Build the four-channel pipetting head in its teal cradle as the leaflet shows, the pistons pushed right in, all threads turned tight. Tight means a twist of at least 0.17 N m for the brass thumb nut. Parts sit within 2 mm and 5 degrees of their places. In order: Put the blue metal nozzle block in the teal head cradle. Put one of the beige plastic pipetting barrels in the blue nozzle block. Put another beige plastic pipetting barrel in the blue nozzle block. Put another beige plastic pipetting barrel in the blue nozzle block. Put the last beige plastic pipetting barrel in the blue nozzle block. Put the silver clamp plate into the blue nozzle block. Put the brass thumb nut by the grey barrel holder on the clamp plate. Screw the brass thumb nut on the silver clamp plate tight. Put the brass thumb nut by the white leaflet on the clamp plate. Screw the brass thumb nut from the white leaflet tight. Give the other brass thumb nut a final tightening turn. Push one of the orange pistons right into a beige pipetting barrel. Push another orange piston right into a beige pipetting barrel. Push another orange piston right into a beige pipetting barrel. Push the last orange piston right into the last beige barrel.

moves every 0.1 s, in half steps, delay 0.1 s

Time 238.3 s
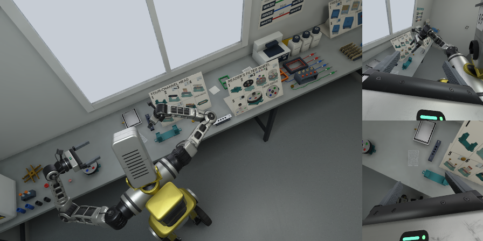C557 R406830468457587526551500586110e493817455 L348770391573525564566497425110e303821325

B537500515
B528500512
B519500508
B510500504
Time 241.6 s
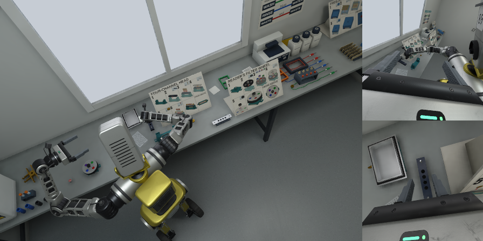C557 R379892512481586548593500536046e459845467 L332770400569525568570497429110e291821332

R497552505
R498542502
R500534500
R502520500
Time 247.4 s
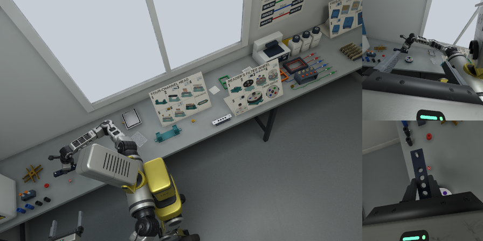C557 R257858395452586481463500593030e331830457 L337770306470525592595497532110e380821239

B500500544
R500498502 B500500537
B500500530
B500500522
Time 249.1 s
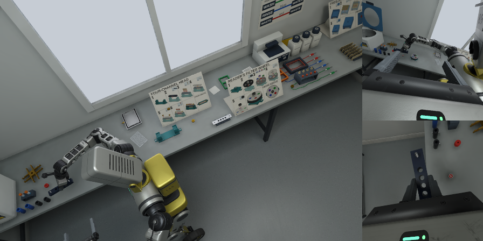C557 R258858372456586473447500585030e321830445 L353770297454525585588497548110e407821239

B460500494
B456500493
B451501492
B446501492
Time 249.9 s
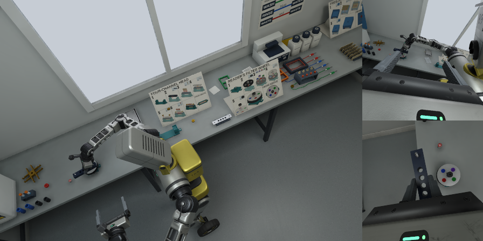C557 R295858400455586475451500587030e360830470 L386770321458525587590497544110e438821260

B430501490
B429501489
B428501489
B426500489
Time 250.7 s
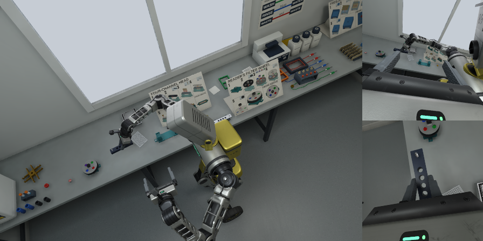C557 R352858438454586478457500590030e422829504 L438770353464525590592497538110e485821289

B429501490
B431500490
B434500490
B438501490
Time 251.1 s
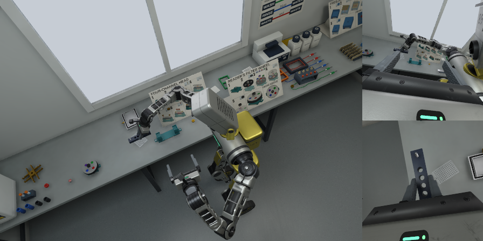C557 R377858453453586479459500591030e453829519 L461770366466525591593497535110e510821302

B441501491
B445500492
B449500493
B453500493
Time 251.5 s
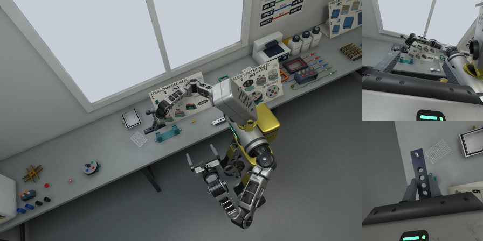C557 R406858469452586480462500593030e480829531 L487770380469525592595497532110e530821313

B458500494
B464500494
B469501495
B475501496
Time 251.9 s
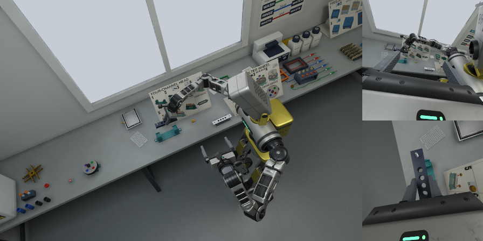C557 R424858479452586481464500593030e499829539 L503770388471525592595497531110e545821320

B481500498
B487499498
B492500499
hold
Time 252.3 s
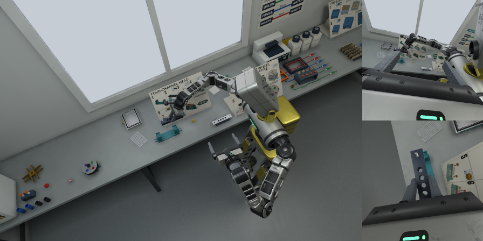C557 R433858483452586482465500594030e508829543 L511770391472525593595497530110e553821323

hold
hold
hold
hold
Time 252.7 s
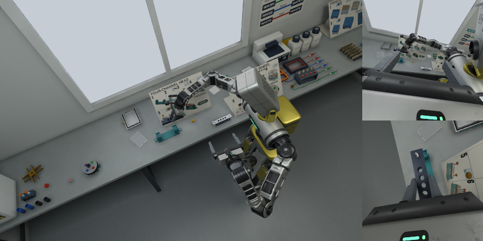C557 R433858483452586482465500594030e509830543 L511770391472525593595497530110e553821323

hold
hold
R487524486500498500500
R474550471
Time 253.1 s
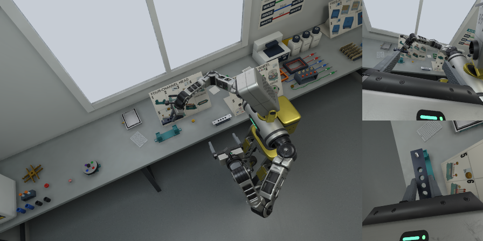C557 R433858483452586482465500594030e509830543 L512770392472525593595497530110e553821323

R465570460500496500500
R463574459
R463574459500496502500
R466570462500496502500
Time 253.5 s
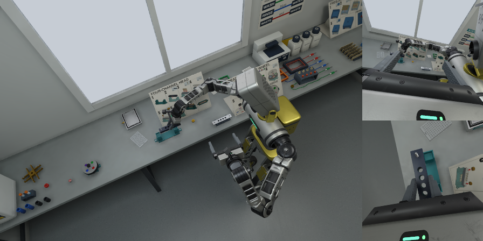C557 R426871476453586481463500593030e505837535 L512770392472525593595497530110e553821323

R476558472500496500500
R484540483
R493520493
hold
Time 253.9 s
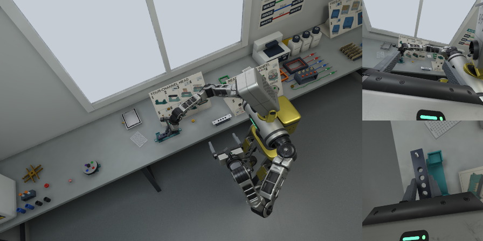C557 R420885469453586480460500592030e502843527 L512770392472525593595497530110e553821323

hold
hold
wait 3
R490506529
R480516553
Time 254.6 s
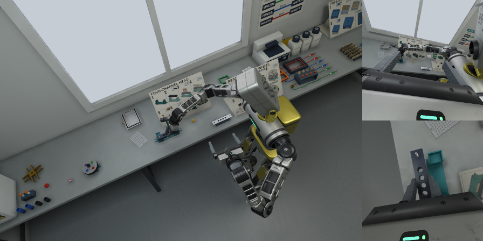C557 R420885470453586479460500592030e502843526 L512770391472525593595497530110e553821323

R479516557
R484512542
R492512522
R499514506
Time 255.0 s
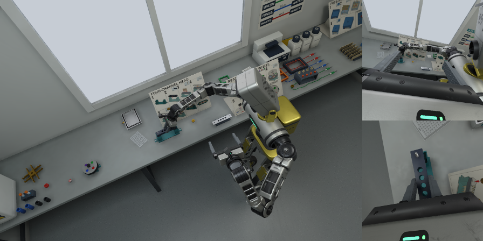C557 R416888480453586479460500592030e503842529 L512770392472525593595497530110e553821323

R500518500
R500520500
hold
hold
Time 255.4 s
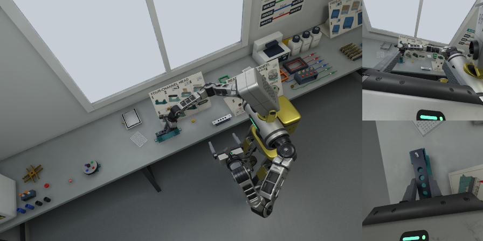C557 R416892481453586480460500592030e504843529 L512770392472525593595497530110e553821323

R500502500
hold
R500504500500500500516
hold
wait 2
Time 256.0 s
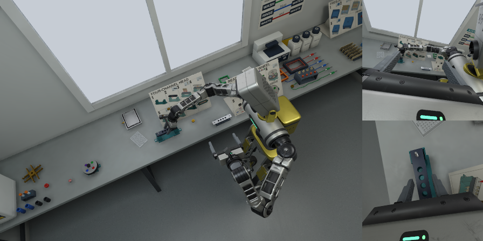C557 R416893481453586479460500592046e504843529 L512770392472525593595497530110e553821323

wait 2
R500466500500502500500
R500432500500506500500
R498410502500514500500
R499404504500522500500
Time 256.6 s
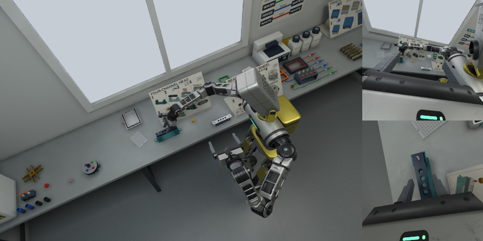C557 R416886481452586480462500593046e503841530 L512770392472525593595497530110e553821323

R499400504500526500500
R500400502502528498500
R498400502502528498500
R498400502500526498500
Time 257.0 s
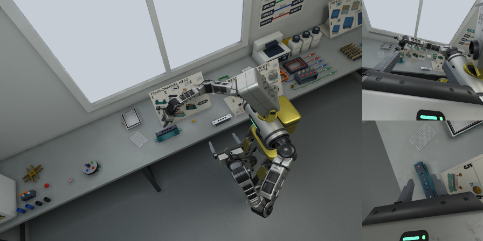C557 R416865482450586490480500598046e499835530 L512770392472525593595497530110e553821323

R501400504500526500500
R501400504500526500500
R500402502500526498500
R498410502502524498500
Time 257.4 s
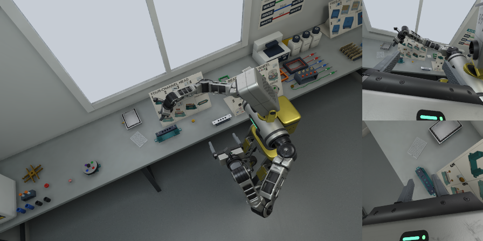C557 R416843482449586500499500600046e493828525 L512770392472525593595497530110e553821323

R500430502502520500500e479454480
R500452502500514500500e488464490
R498476502
R500494500500502500500
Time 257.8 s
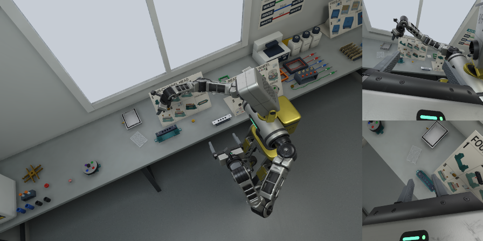C557 R416827483450586507515500599046e488818520 L512770391472525593595497530110e553821323

hold
hold
hold
B499500497
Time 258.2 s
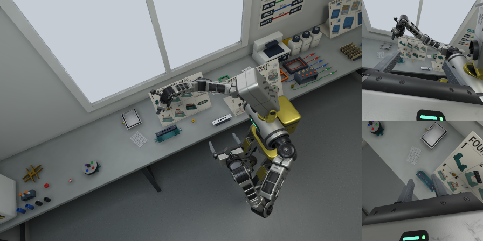C557 R416826483450586508516500599046e488818519 L512770392472525593595497530110e553821323

B498500491
B497500484
B495500477
R500500502 B493500470
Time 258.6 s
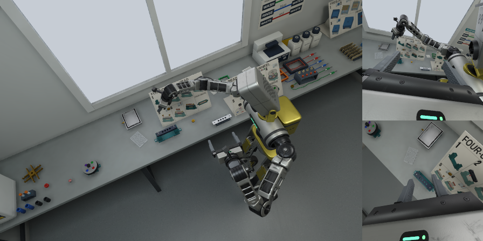C557 R419826489451586510519500598046e491818522 L511770394475525594596497527110e551821324

L500500502 B492500464
B491501458
R498500502 B490501452
R500500502 B488501447
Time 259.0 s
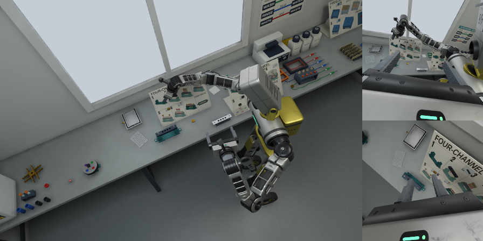C557 R429827509452586515530500595046e503818533 L509770404486525596599497515110e542821330

B487500442
B486500437
B485501433
B484501429
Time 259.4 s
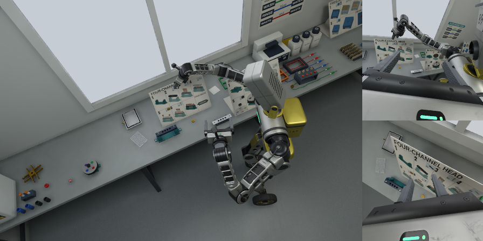C557 R449826538456586523546500589046e526818547 L510770420503525597600497497110e529821340

B483501425
R500500502 L500500502 B483501422
B482502419
B482502417
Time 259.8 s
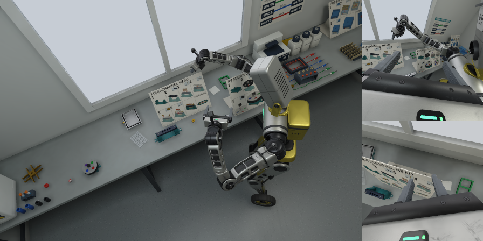C557 R482827568462586533565500576046e558818560 L514770440525525593597497475110e515821357

B481502416
R502500500 B481501416
B481501415
B482501415
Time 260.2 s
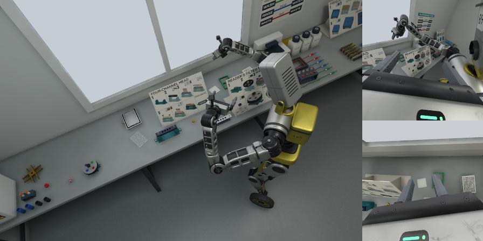C557 R519827589470586540580500560046e596818565 L522770457545525586589497454110e504821379

B482502415
B482502417
B482501418
B482501421
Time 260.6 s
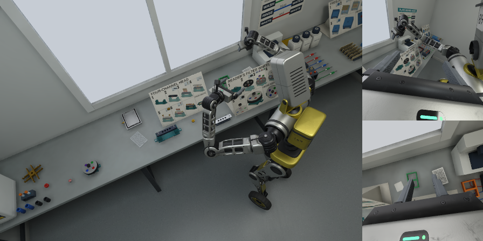C557 R573827604483586547594500534046e635818560 L538770476568525569572497431110e499821404

B483501423
B484501427
B484501431
R498500500 B485501435
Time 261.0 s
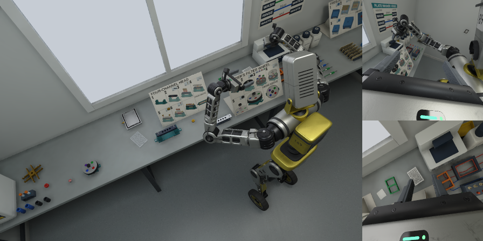C557 R617827605494586550599500512046e668818547 L555770488581525552555497416110e500821427

B487501439
B488501444
L498500500 B489500450
B490500455
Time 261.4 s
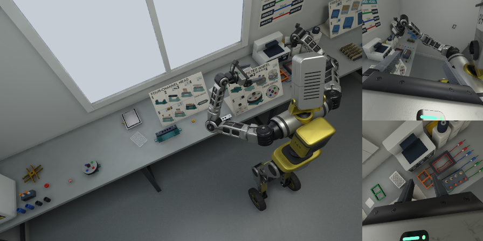C557 R651827598503586550600500494046e692818531 L569770494589525537539497408110e504821444

R498500500 B491500461
L498500500 B493501467
B494500474
R498500500 B496500480
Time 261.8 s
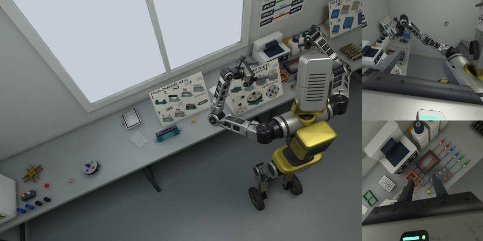C557 R671826591508586550599500483046e706818519 L578770497593525527528497404110e509821455

B497500487
R498500500 L498500498 B499500494
hold
hold
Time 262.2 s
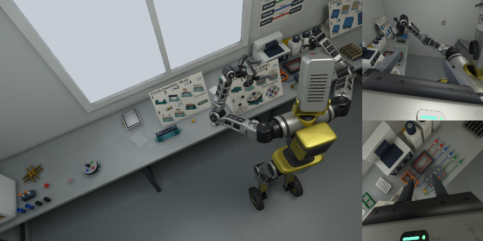C557 R677826588510586549598500480046e710818514 L581770497594525524525497403110e511821459

hold
hold
R502538500
R502578498502500500479
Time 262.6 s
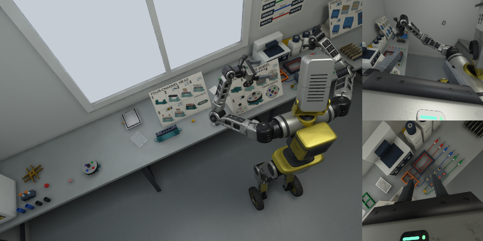C557 R677827588510586549598500480046e710818515 L581770497594525524525497403110e511821459

R504602497
R504608499
R504612497
R504612497502500500500
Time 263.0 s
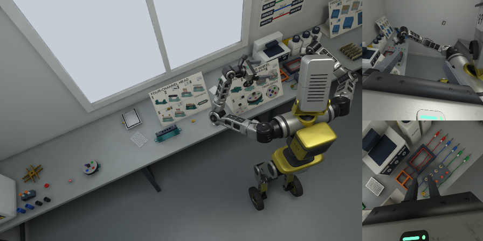C557 R677849588511586550598500480025e715827510 L581770497594525524525497403110e511821459

R504610497
R502606498502502502500
R502586498
R502560498502500500500
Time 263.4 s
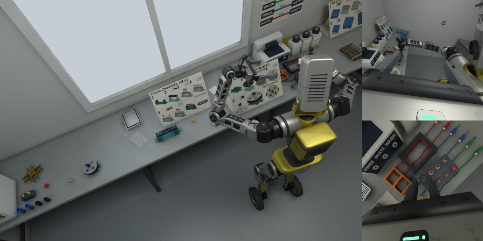C557 R678873587511585551598500479025e717835505 L581770497594525524525497403110e511821459

R500530500
R500510500
hold
hold
hold
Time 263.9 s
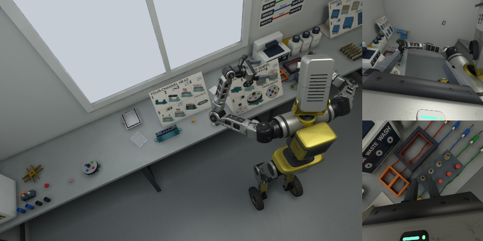C557 R678878587511585552598500479025e717838503 L581770497594525524525497403110e511821459

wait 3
R500498502
hold
R498500500
hold
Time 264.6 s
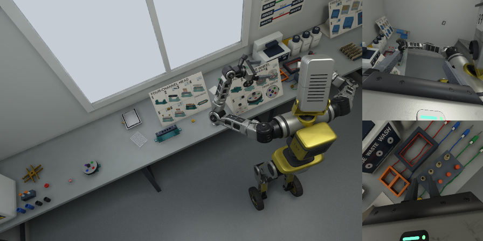C557 R678878587511585552598500479025e717838503 L581770497594525524525497403110e511821459

R500504500
R500520508
R499538515500498500500
R499542515
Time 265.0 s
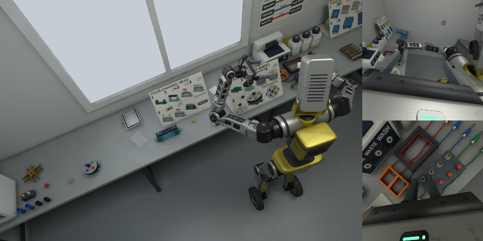C557 R678881589511585552598500479025e717839503 L581770497594525524525497403110e511821459

R500536510500498500500
R499530504
R500524500
R500514500
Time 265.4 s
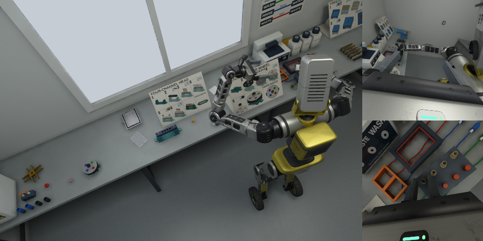C557 R678888590510585552598500481025e714841503 L581770497594525524525497403110e511821459

hold
R500500500
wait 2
R500500500500500500475
hold
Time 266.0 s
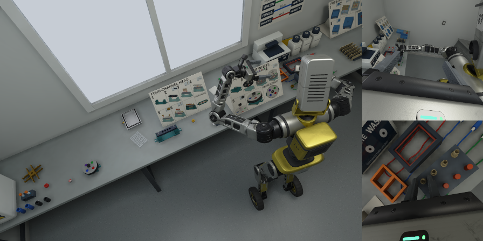C557 R678890590510585552598500481025e714842503 L581770497594525524525497403110e511821459

hold
hold
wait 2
R500486500500486500500
R500472500500474500500
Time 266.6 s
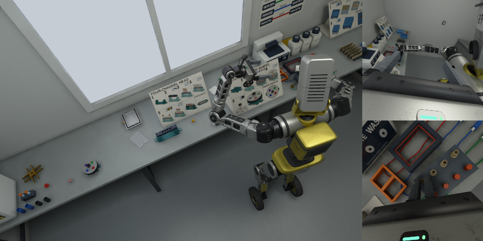C557 R678890590510585552598500480011e714842503 L581770497594525524525497403110e511821459

R502466500500472500500
R500464500500474500500
R500448502500484500500
R500428500
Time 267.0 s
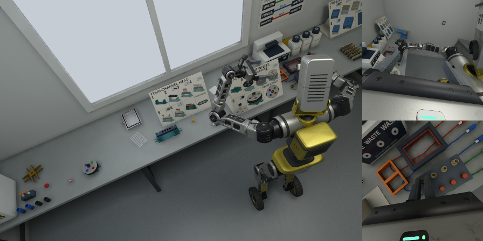C557 R678883590500585553600500500011e719838502 L581770497594525524525497403110e511821459

R500408500498496500500
R500394500498492500500
R500390500500490500500
R498390500500488500500
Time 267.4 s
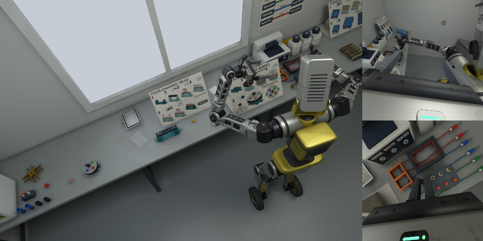C557 R678867590498585552600500504011e720832504 L581770497594525524525497403110e511821459

R498390500500486500500
R498388500500484500500
R498388500500484500500
R496390501500486500500
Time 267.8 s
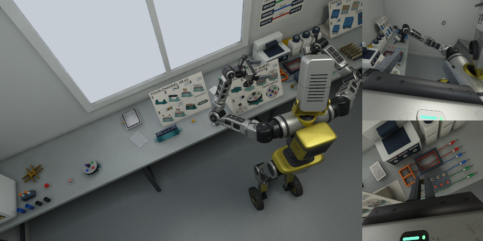C557 R678840590492585552599500515011e719823508 L581770497594525524525497403110e511821459

R496392499500486500500
R498396498500486500500
R500418500500490500500
R500444500500494500500
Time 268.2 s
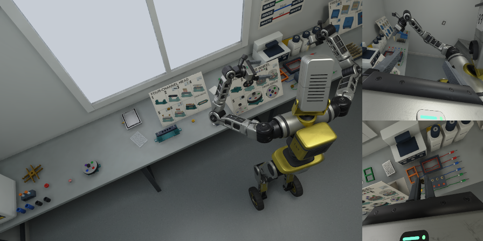C557 R677817590486585550597500526011e715813513 L581770497594525524525497403110e511821459

R500472500500496500500
hold
hold
hold
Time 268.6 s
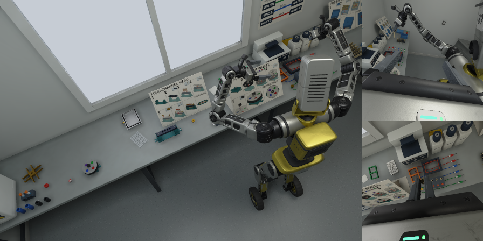C557 R677809590484585550596501529011e712808514 L581770497594525524525497403110e511821459

hold
hold
R500502502
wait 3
B501500502
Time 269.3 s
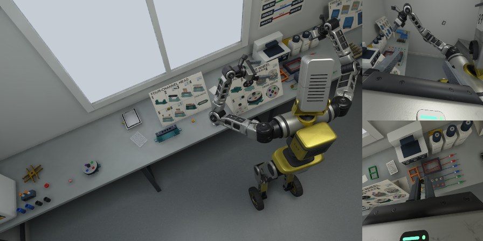C557 R677809590484585550596500529011e712808514 L581770497594525524525497403110e511821459

B502500507
B504500515
B506500523
R496500501 L498500500 B508500531
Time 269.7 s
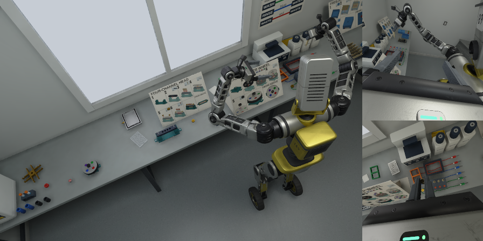C557 R672809593483585549595501532011e710808517 L578770497593525527528497404110e510821457

L498500500 B510500538
B512501545
B514501551
R498500498 B515501558
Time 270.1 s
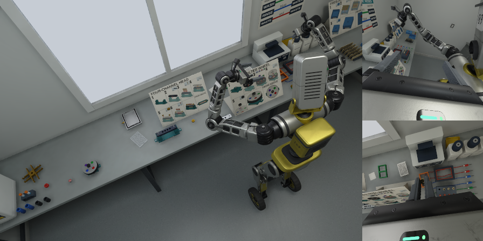C557 R648809601477585547590501543011e697808529 L568770494589525538540497408110e505821448

B516501563
R498500500 L500500498 B518501568
R498500500 B519501573
B520501577
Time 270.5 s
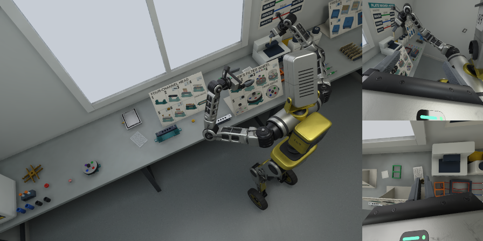C557 R610809609468585541580501560011e673808547 L552770488580525554557497418110e499821431

B521502579
B521502581
B521502583
L500500498 B522501584
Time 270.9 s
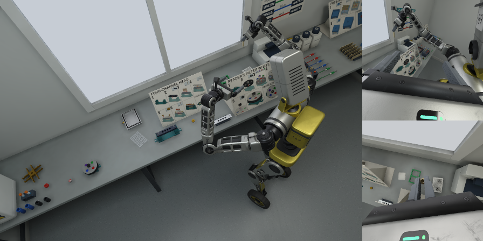C557 R562809607459585533563501577011e638808563 L534770476565525572575497434110e497821409

B522501584
B522502583
L500500500 B521502581
R500498498 B521502579
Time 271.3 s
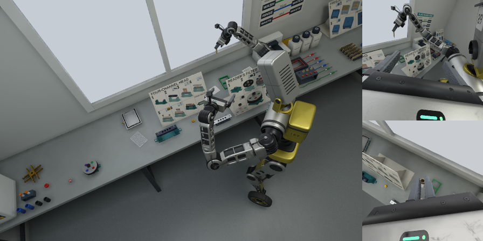C557 R513809594453585521542501591011e599808570 L519770460545525586589497454110e500821385

B520501576
B519501572
B517501567
R502500500500500502500 B516501563
